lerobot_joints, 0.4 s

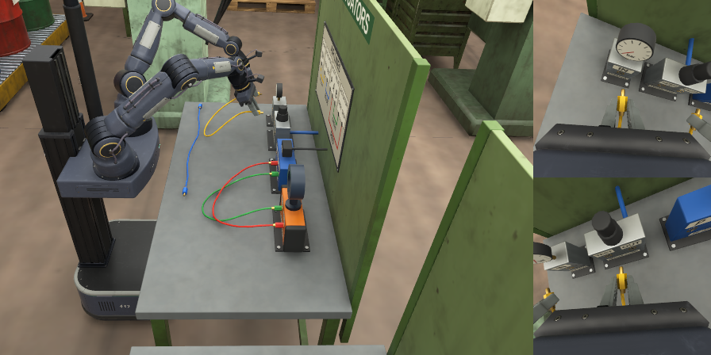R joints -26 58 24 70 -60 57 81, 575 133 148, 44 9 -89, -17 -97 -18, 17. L joints 29 27 27 93 -35 38 22, 574 298 146, 44 -10 -89, 15 -97 19, 17. Torso joints 492. Base. Camera 514 -1435 1027, 6 79 -62, 100 -4 5
{"right_j1.pos": -26.3, "right_j2.pos": 57.9, "right_j3.pos": 24.0, "right_j4.pos": 69.6, "right_j5.pos": -59.7, "right_j6.pos": 57.2, "right_j7.pos": 80.5, "right_grip.pos": 15, "left_j1.pos": 29.3, "left_j2.pos": 27.4, "left_j3.pos": 27.2, "left_j4.pos": 93.1, "left_j5.pos": -34.7, "left_j6.pos": 38.1, "left_j7.pos": 22.0, "left_grip.pos": 15, "t1.pos": 491.5, "forward.pos": 0.0, "left.pos": 0.0, "turn_left.pos": 0.0}

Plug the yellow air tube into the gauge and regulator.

{"right_j1.pos": -25.0, "right_j2.pos": 68.8, "right_j3.pos": 24.4, "right_j4.pos": 62.7, "right_j5.pos": -61.9, "right_j6.pos": 49.1, "right_j7.pos": 72.1, "right_grip.pos": 0, "left_j1.pos": 36.1, "left_j2.pos": 39.1, "left_j3.pos": 31.2, "left_j4.pos": 88.0, "left_j5.pos": -35.8, "left_j6.pos": 34.8, "left_j7.pos": 8.3, "left_grip.pos": 0, "t1.pos": 491.9, "forward.pos": 0.0, "left.pos": 0.0, "turn_left.pos": 0.0}
